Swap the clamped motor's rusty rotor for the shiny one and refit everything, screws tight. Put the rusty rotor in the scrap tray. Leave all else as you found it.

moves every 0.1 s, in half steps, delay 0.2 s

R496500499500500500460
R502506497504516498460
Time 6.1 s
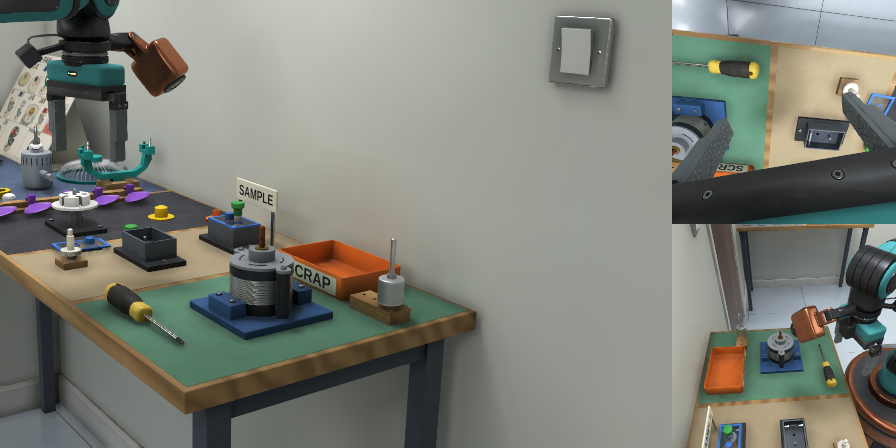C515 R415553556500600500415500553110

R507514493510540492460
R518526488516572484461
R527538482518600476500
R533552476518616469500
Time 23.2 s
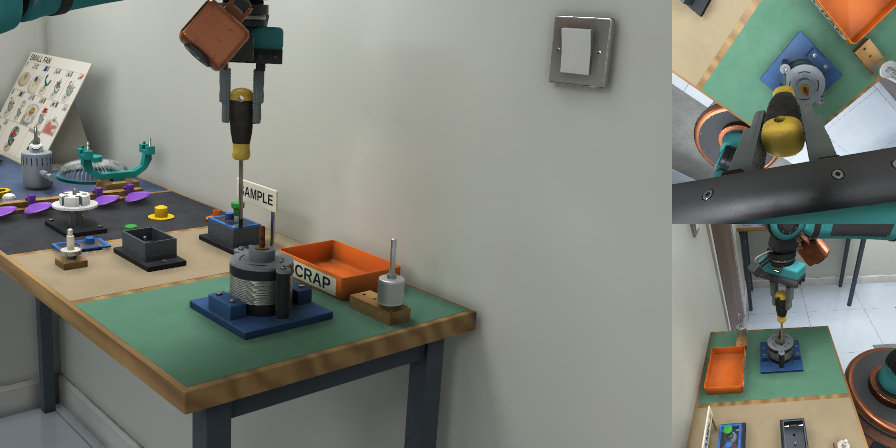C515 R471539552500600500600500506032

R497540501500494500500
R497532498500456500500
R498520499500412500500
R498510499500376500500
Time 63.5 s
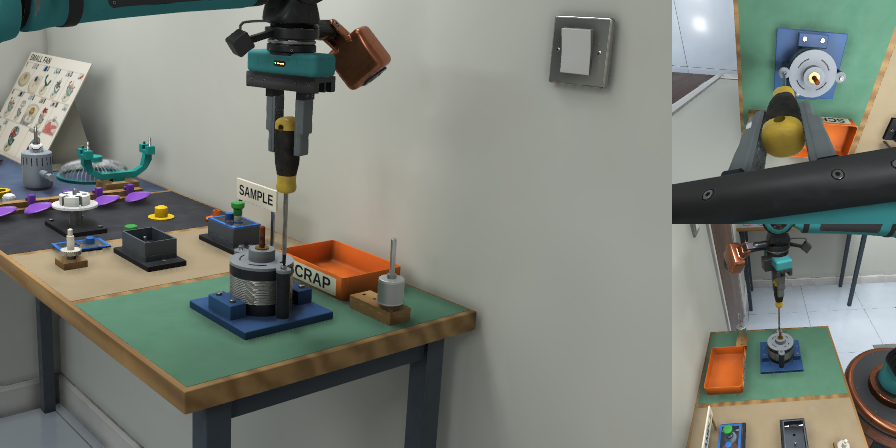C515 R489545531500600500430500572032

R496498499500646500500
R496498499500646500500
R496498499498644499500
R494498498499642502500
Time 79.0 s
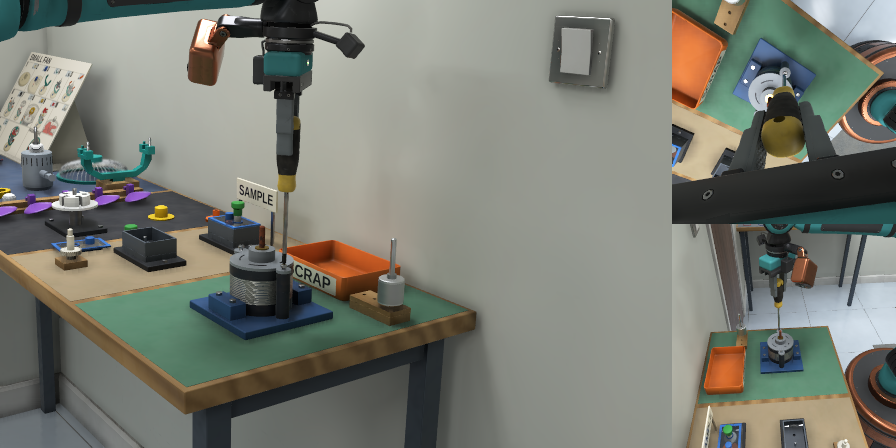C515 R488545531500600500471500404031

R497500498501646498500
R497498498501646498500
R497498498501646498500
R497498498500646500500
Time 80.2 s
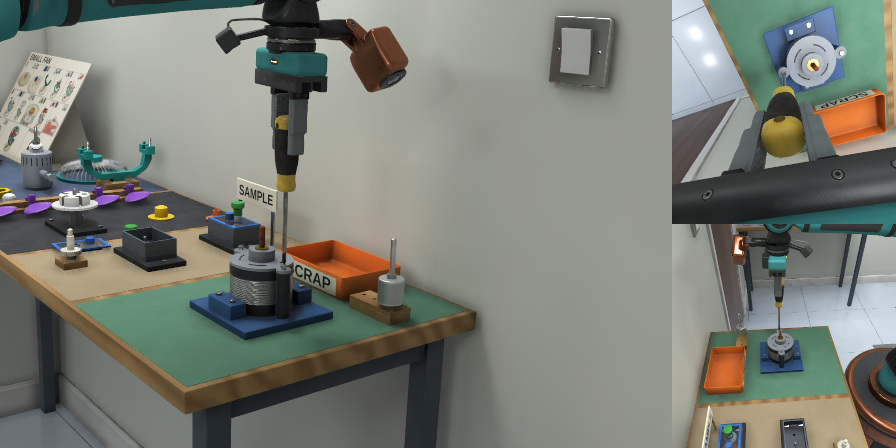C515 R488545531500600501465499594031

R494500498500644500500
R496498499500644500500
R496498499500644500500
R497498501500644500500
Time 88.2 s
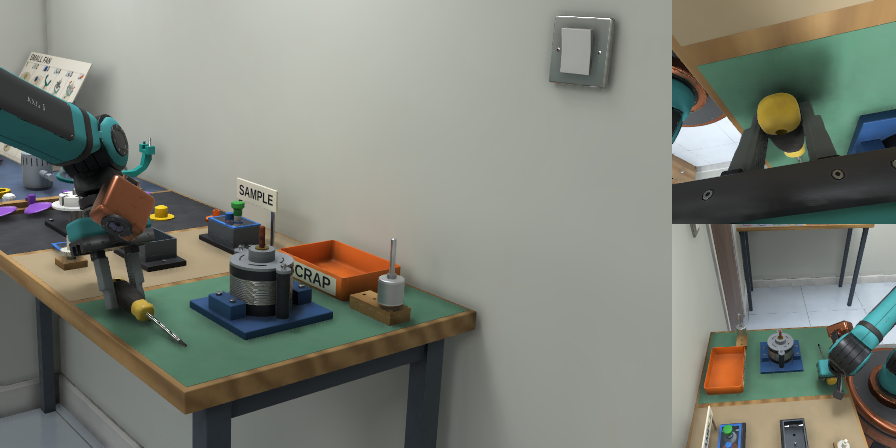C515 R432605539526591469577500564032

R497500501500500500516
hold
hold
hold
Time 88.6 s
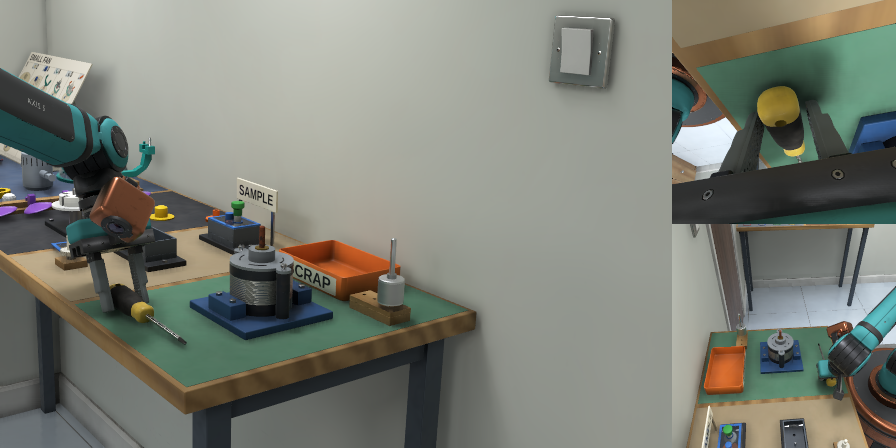C515 R432605539526591469577500564048

R497496498
R497484498
R497466498
R498444499
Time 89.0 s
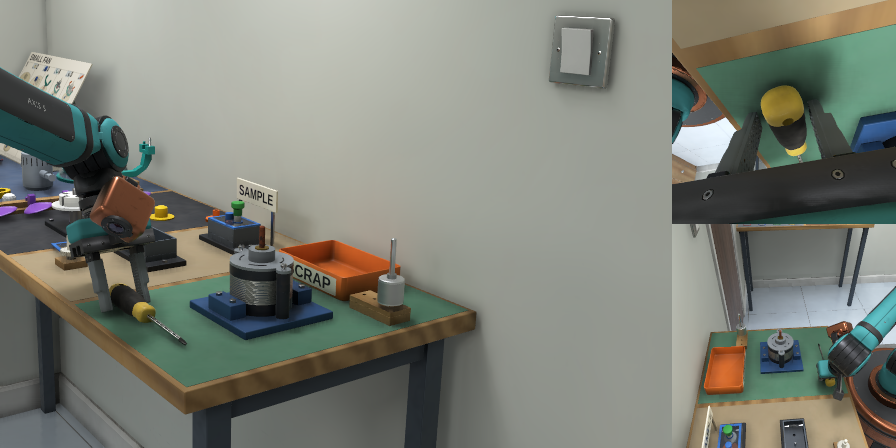C515 R432604539526591469577500564048

R499428502500496500500
R508428506502478501500
R519436511504454505472
R537452517506422509500
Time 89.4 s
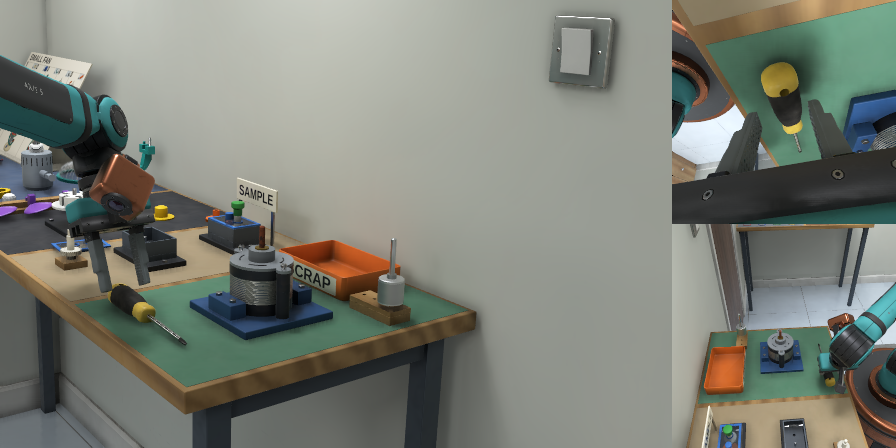C515 R432594539527591470575500566048

R548464522508398513500
R553472526507384514500
R553478526506382513500
R549480523504384512500
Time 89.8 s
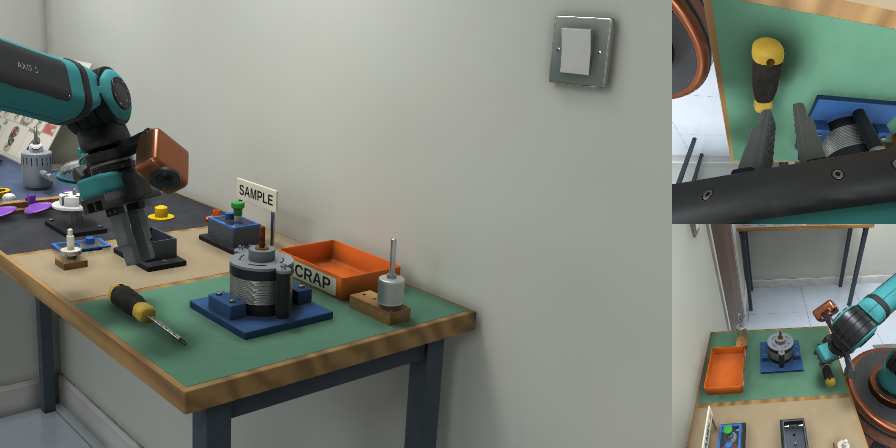C515 R439587542531594488534501594020

R546482521501386513500
R543482522498388513500
R543484519497388512500
R543486519494388513500
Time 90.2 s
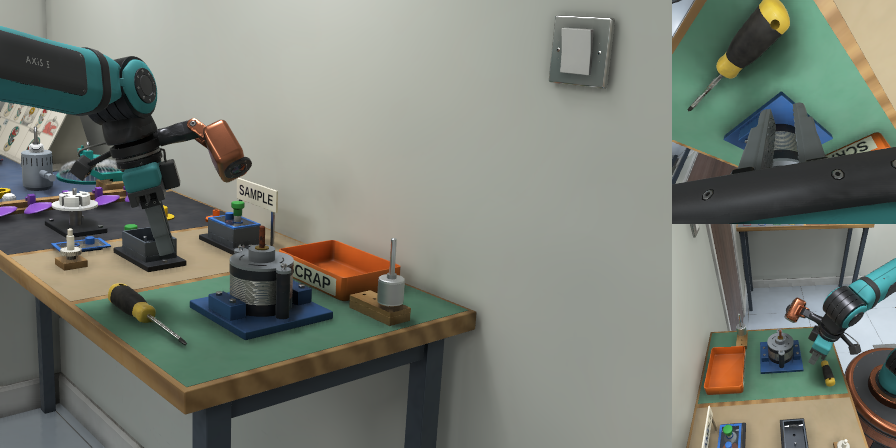C515 R448584546524597507469501595020

R545488516492386512500
R545488516489384509500
R546490514487380508500
R549492513485376504500
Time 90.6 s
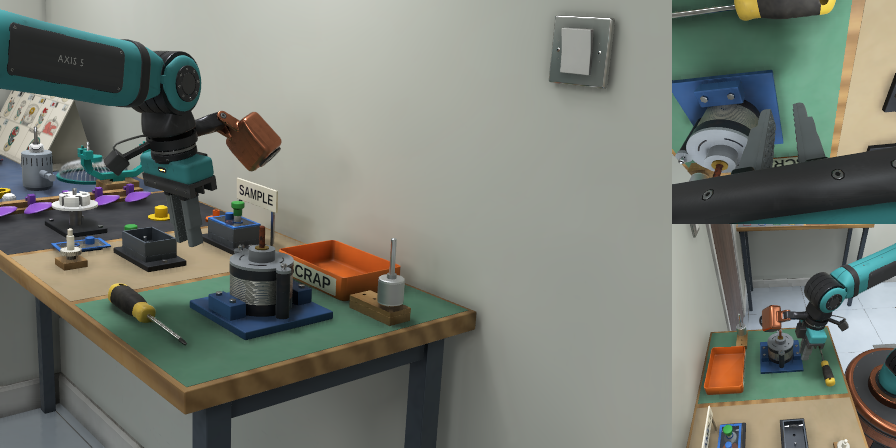C515 R455582549510599513418500557020

R552492513483372503500
R555494511483368501500
R554494509482372498500
R548494508486390496500
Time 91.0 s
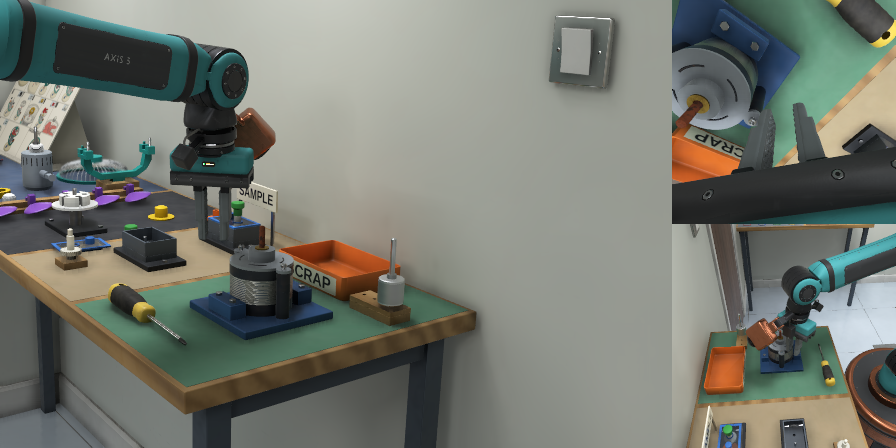C515 R464581551500600507401500489020

R535496509491418496500
R518496505495452497500
hold
R500498500
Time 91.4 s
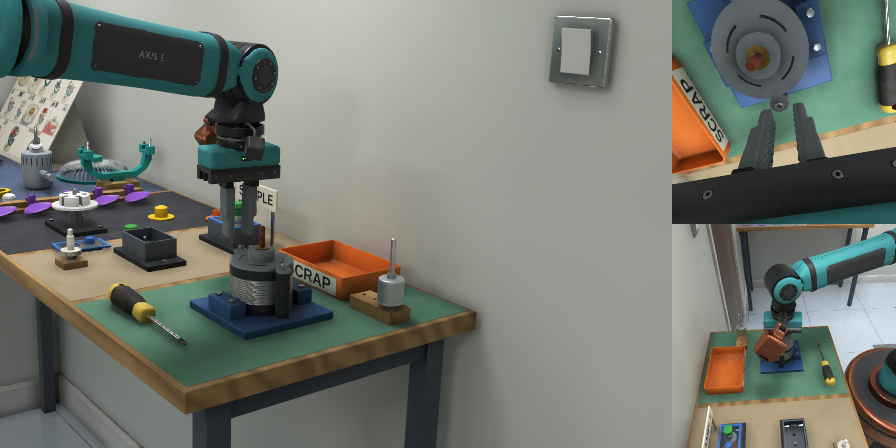C515 R471580552500600500420500440020

hold
hold
R498514499
R498528499
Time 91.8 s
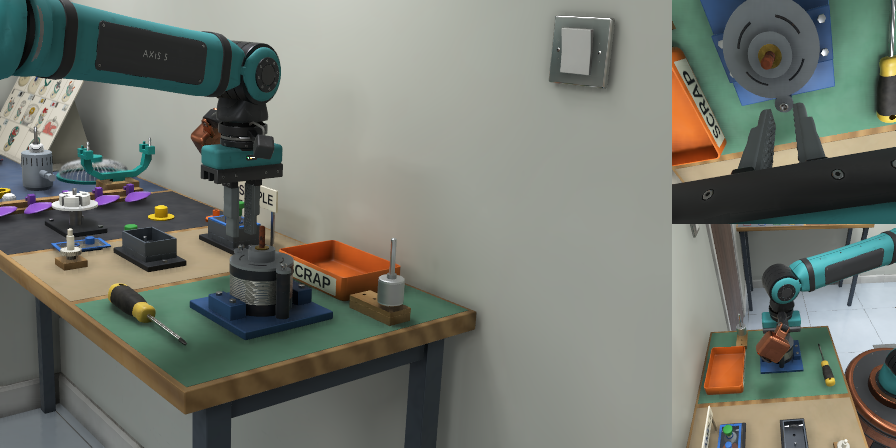C515 R472580552500600500422500438020

R498534499
R498528499
R497516501
hold
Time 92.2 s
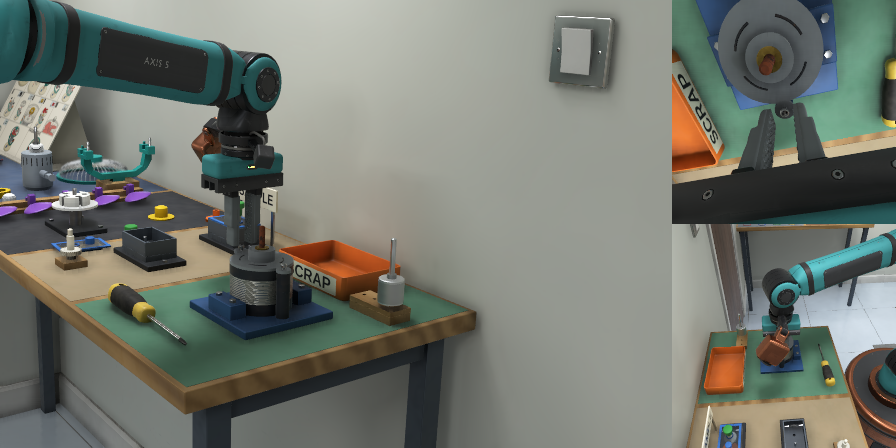C515 R472584552500600500422500438020

R496502499
hold
hold
hold
R498500499500500500480
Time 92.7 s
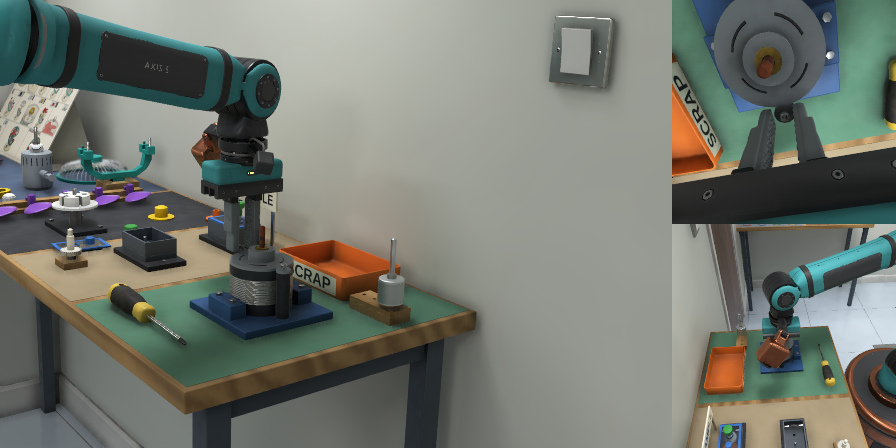C515 R472585552500600500422500438020

hold
hold
hold
R497490501
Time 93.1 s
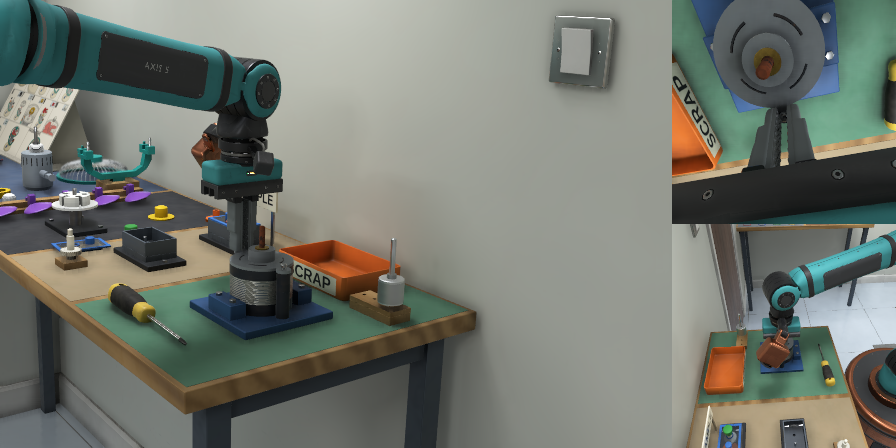C515 R472585552500600500422500438008

R497476501
R500456500
R500440500
R517442499
R543460500
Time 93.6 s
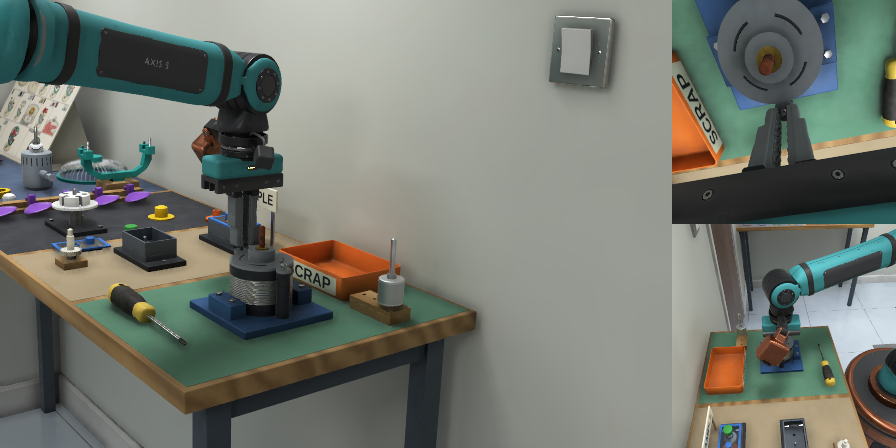C515 R472581552500600500422500438008

R577492501
R607522502
R624542501
R631554501
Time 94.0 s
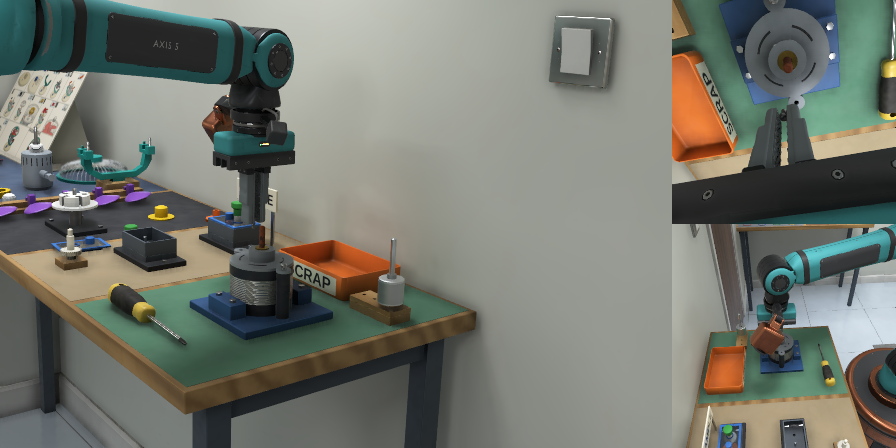C515 R480575552499600500422500438008

R633560500
R630566500
R615564500
R592554499
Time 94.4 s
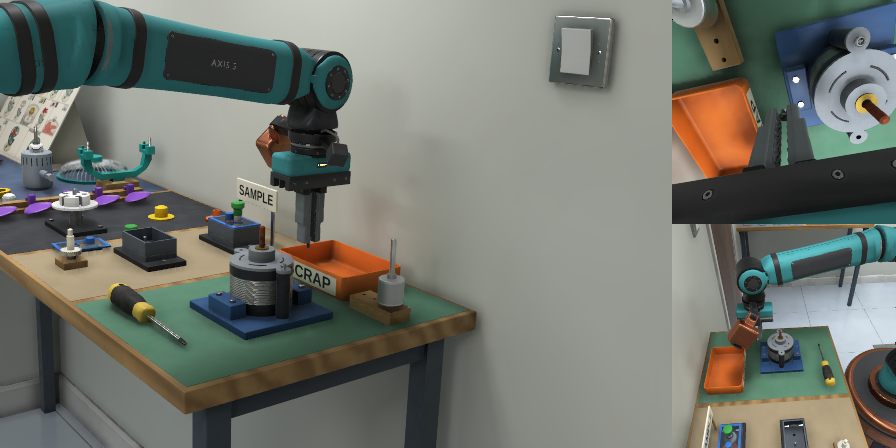C515 R501584552499600500422499438008

R560536499
R532518499
hold
hold
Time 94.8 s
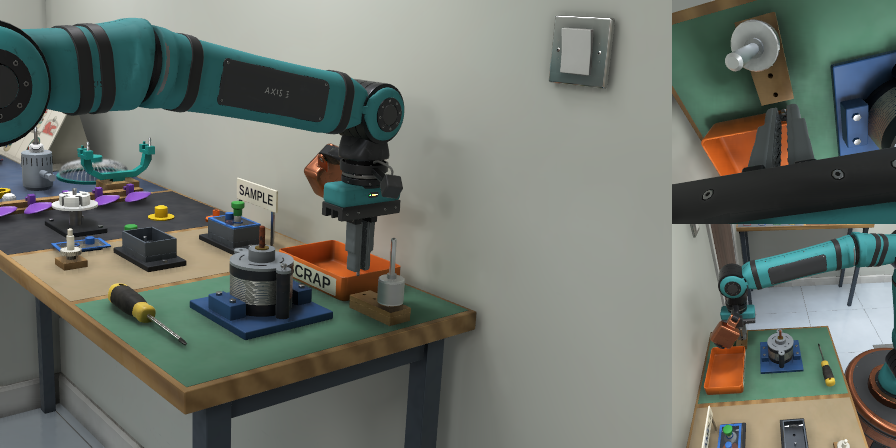C515 R517593552499600500422500438008

hold
R497512498
R497524498
R497534498
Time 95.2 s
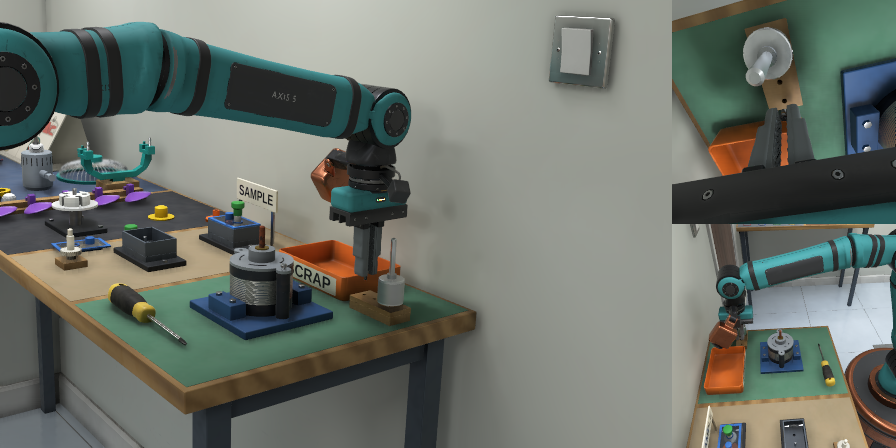C515 R518593552500600500422500438008

R497532498
R498526499
R498518499
hold
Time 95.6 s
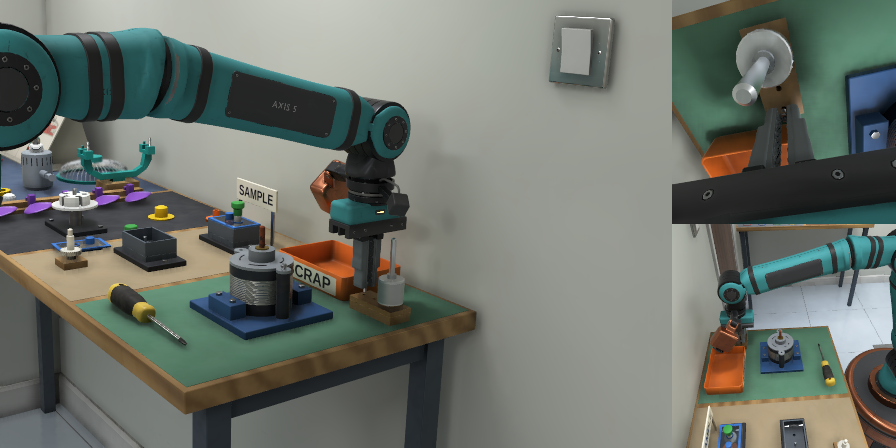C515 R518599552500600500422500438008

hold
hold
hold
R496498499500500500516
hold
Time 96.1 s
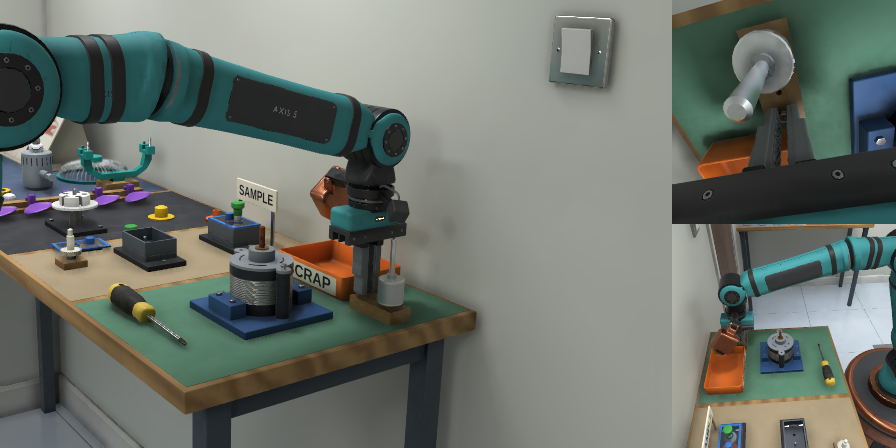C515 R518600552500600500422500438008

hold
hold
R498490499
R498472499
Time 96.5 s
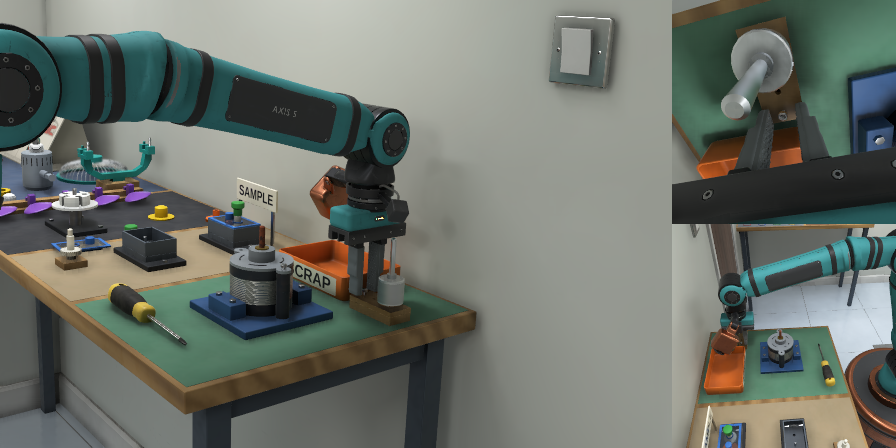C515 R518600552500600500422500438024

R492448494
R482430488
R455422470500500500496
R425426447
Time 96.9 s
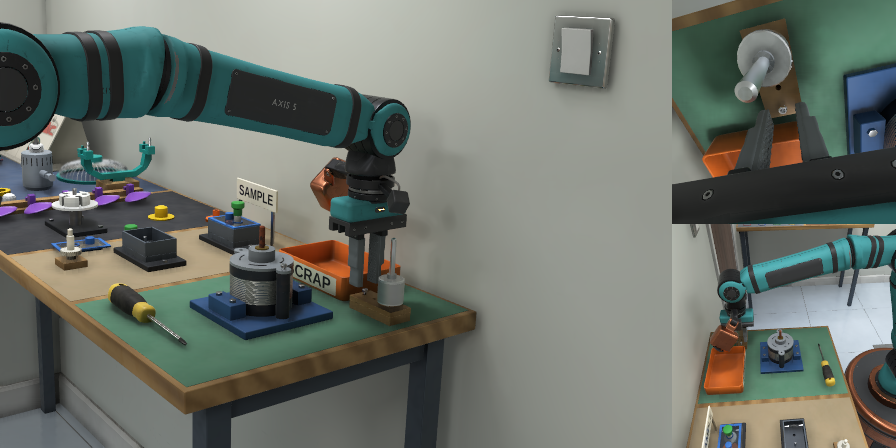C515 R517594551500600500422500438024

R394438424
R376448412
R377464413
R396478426
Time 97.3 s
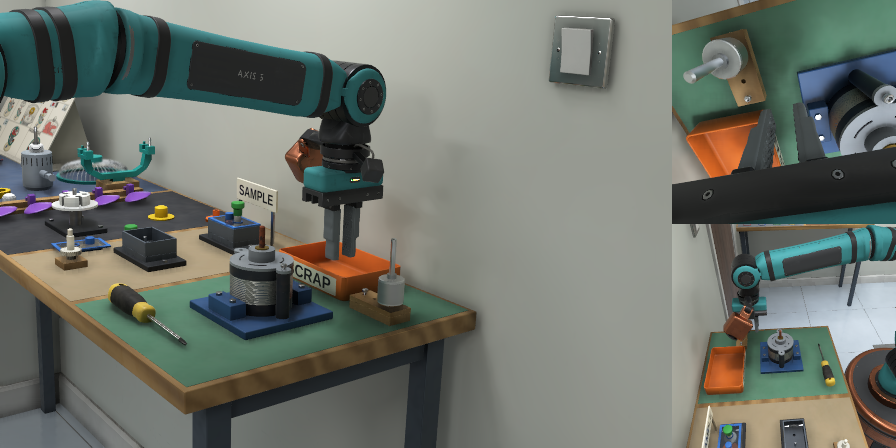C515 R503583541500600500422500438020

R425488447
hold
R482498488
hold
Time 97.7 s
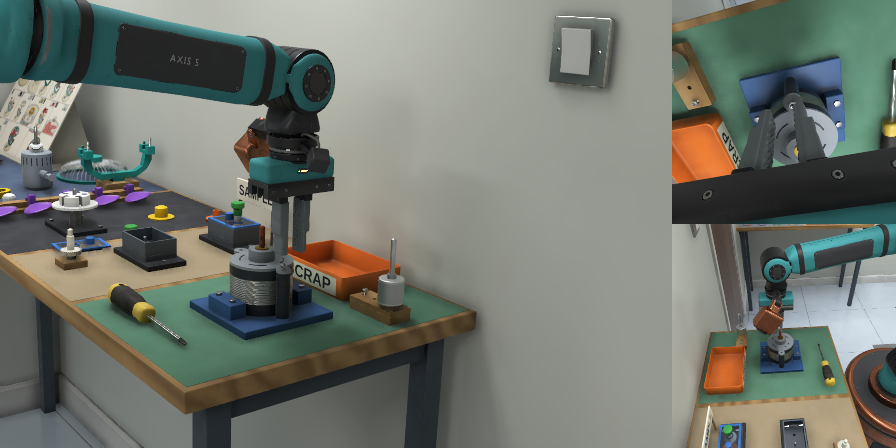C515 R489580531500600500422500438020

hold
hold
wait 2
R497514501
R497528501
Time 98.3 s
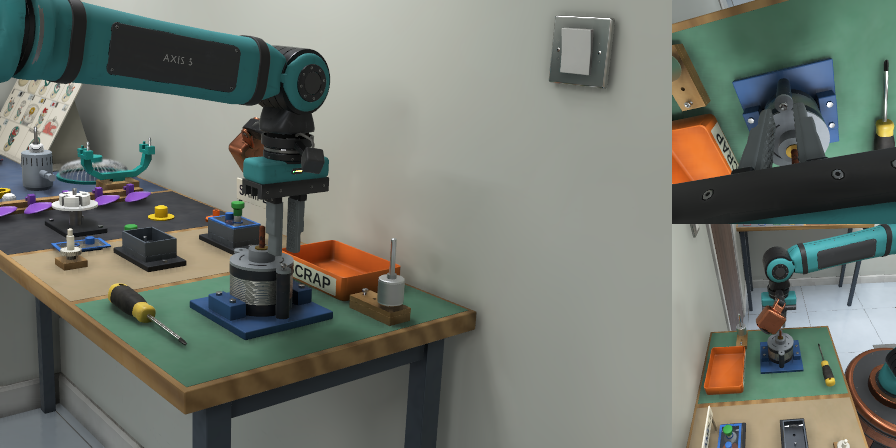C515 R488580531500600500422500438020

R497534501
R498528499
R498516499
hold
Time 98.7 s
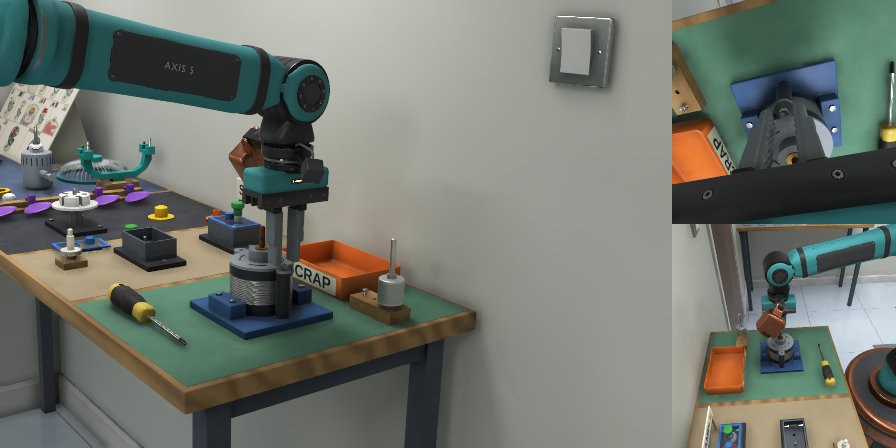C515 R488584531499600500422499438020

hold
hold
R496500499501502498480
hold
hold
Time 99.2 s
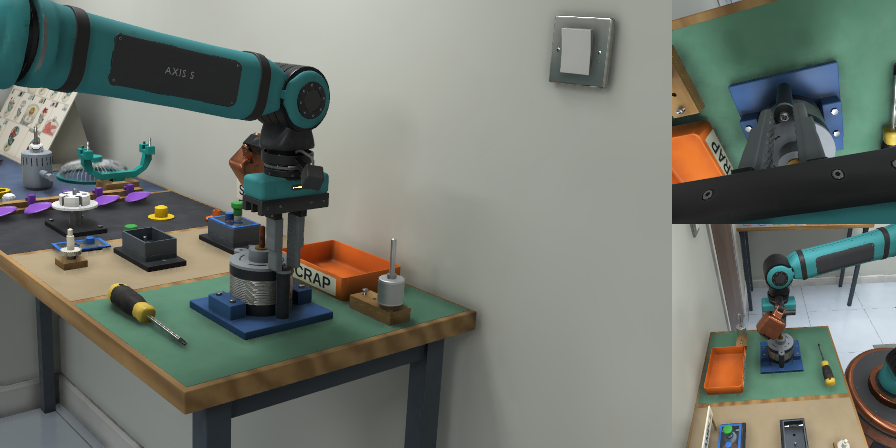C515 R488585531500600500422500438020

hold
R498496499
R498482499
R498464499
R501444503
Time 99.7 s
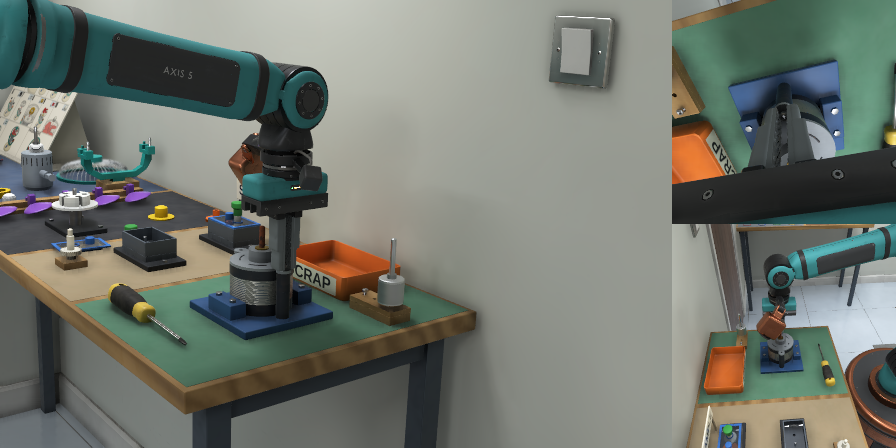C515 R488585531500600500421500438008

R508436506
R533456519
R563488532
R590526548
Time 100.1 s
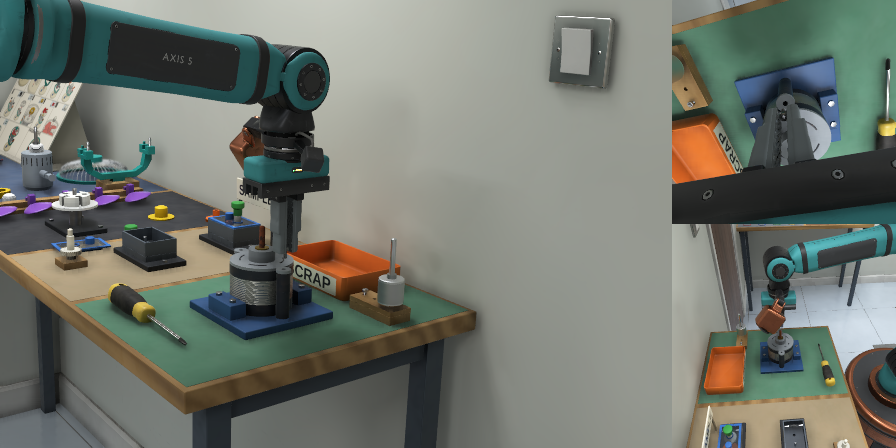C515 R489577531500600500421500438008

R609554556
R614570559498500499500
R614578557
R595572549
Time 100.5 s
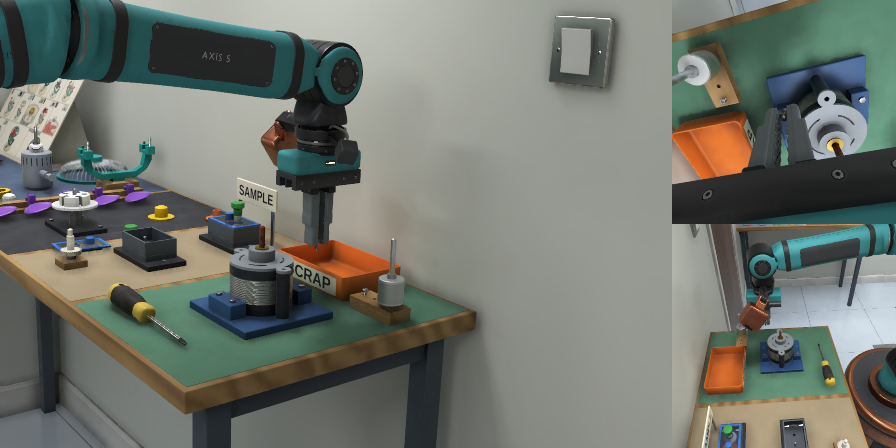C515 R504580539500600500421500438008

R571558538
R540534522
R518514509
hold
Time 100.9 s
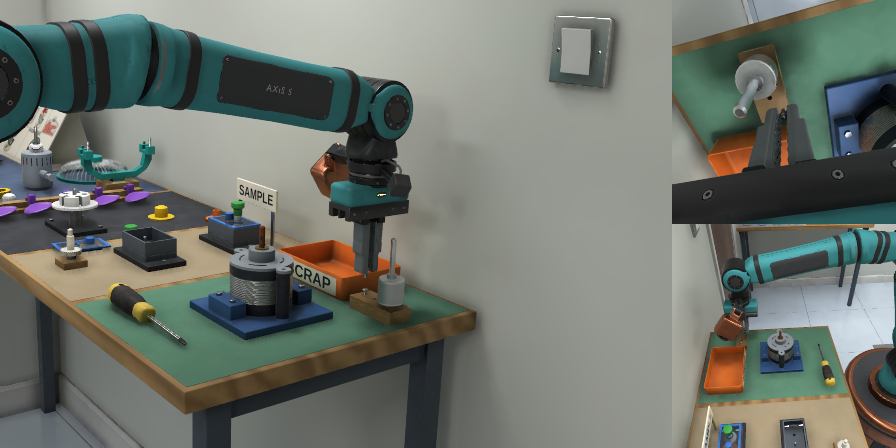C515 R520592547500600499421499438008

hold
hold
R498512499
R497526501
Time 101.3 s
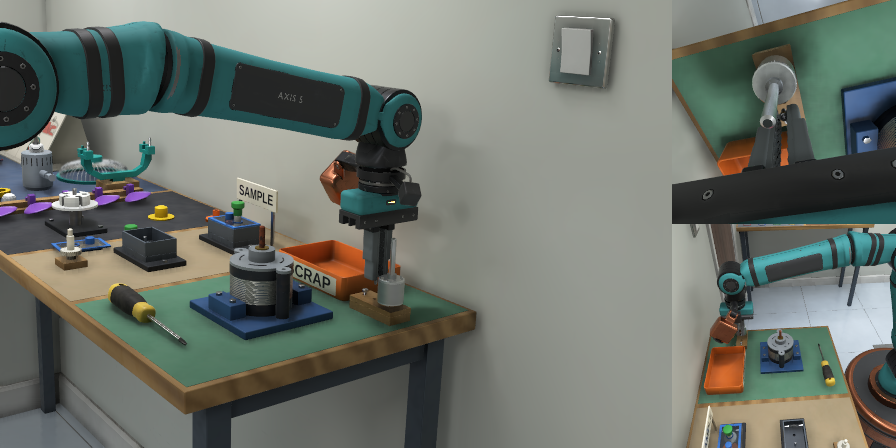C515 R521593548500600500421500438008

R496534499
R496534499
R497524498
R498516499
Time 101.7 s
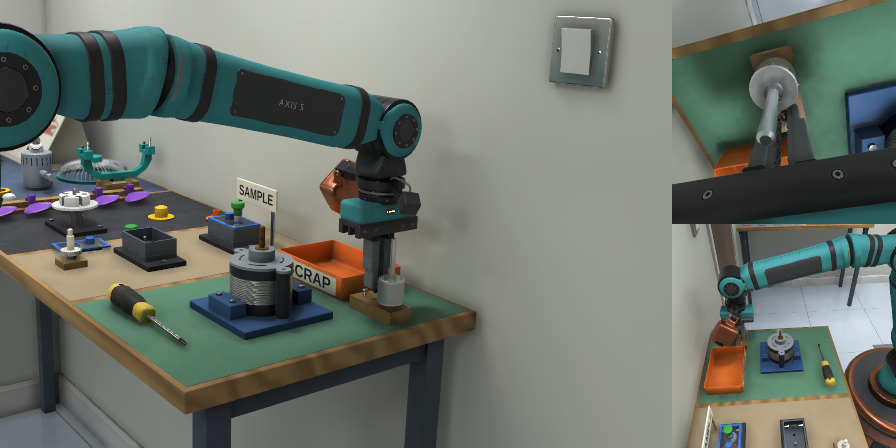C515 R521598548500600500421500438008

R498510499
hold
hold
hold
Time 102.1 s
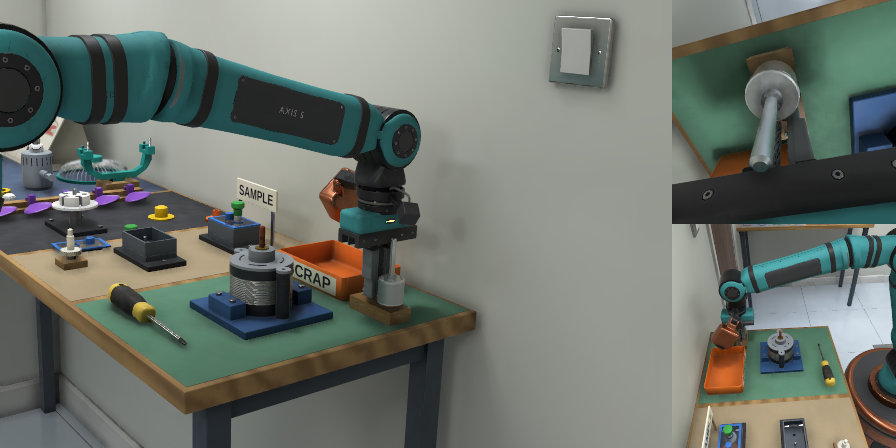C515 R521600548500600500421500438008

hold
hold
hold
R498496499
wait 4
R496500499500500500516
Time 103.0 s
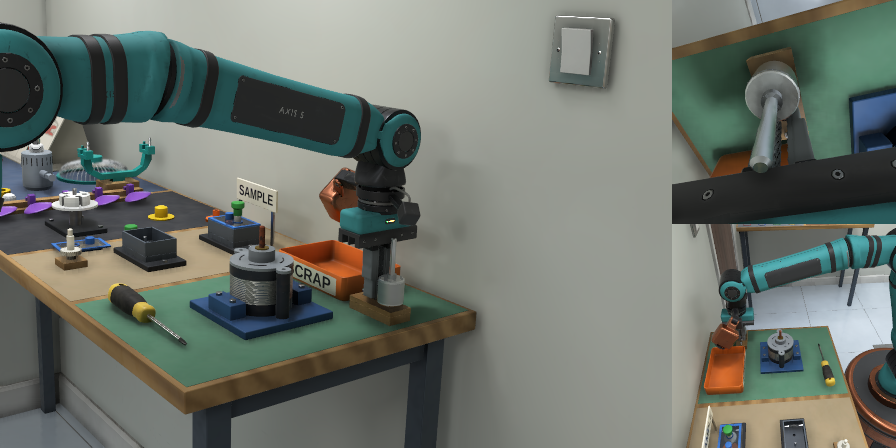C515 R521600548500600500421500438008

hold
hold
hold
R498490499
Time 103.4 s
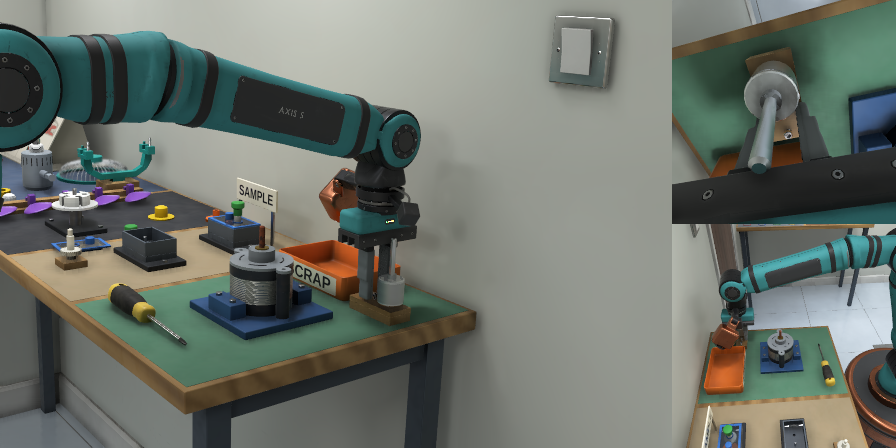C515 R521600548500600500421500438024

R498472499
R491448499
R476426496
R450408493500498500530
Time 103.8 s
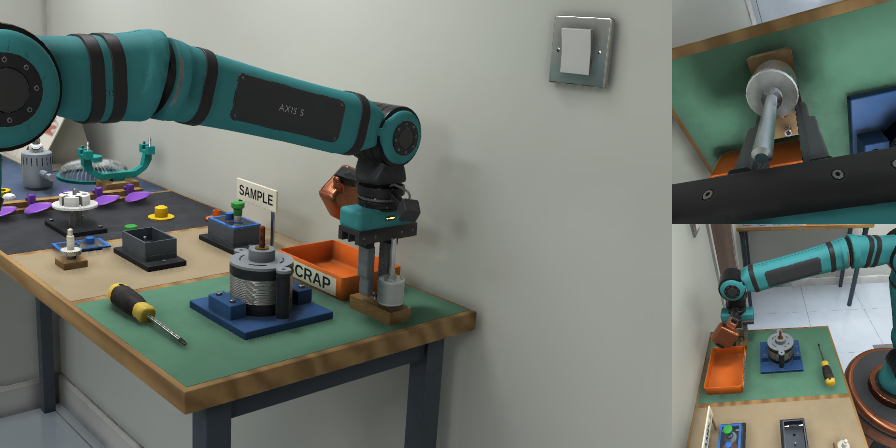C515 R521597547500600500421500438024

R421396488
R397398484
R381404483
R372420479
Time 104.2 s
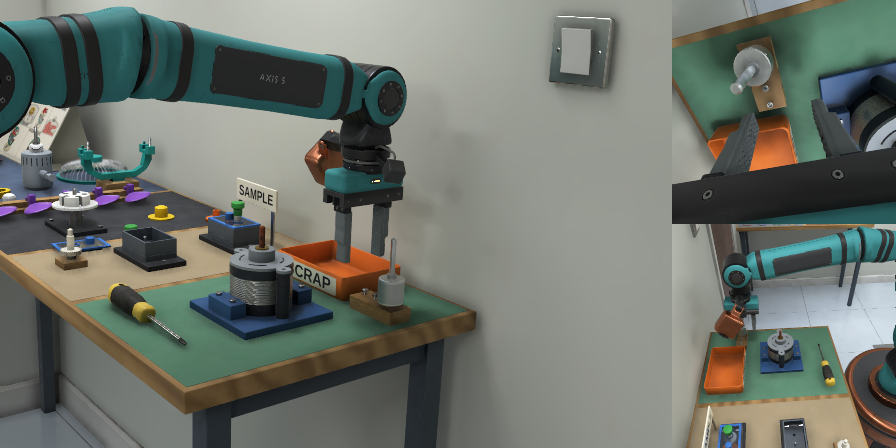C515 R511581546500600500422500438054

R365438479
R370464478
R389496483
R420520487
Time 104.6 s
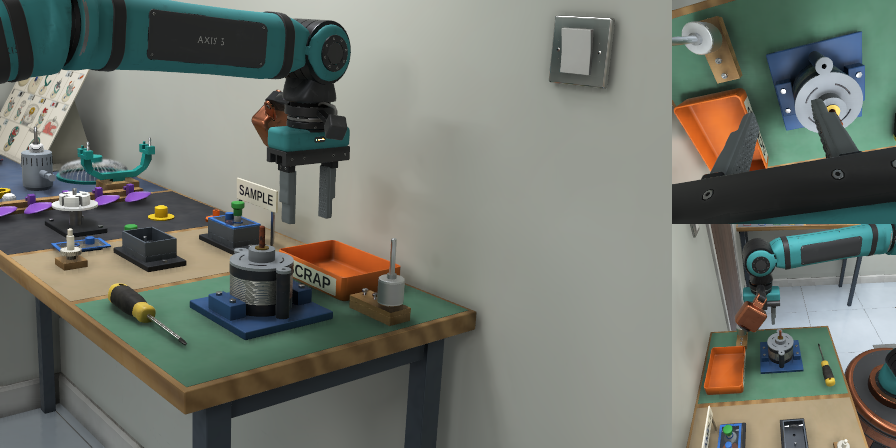C515 R490570543500600500422500438054

R454536493
R478532497
R491522499
hold
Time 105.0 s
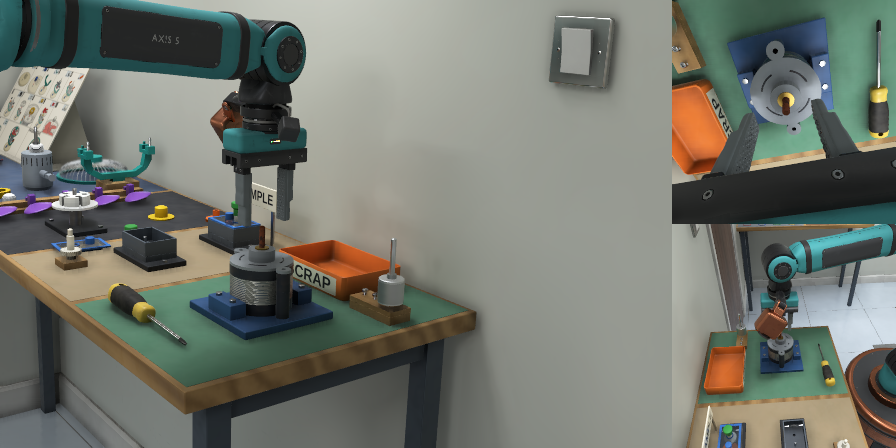C515 R480574541500600500422500438054

hold
hold
R498516499
R498534499
R498548499
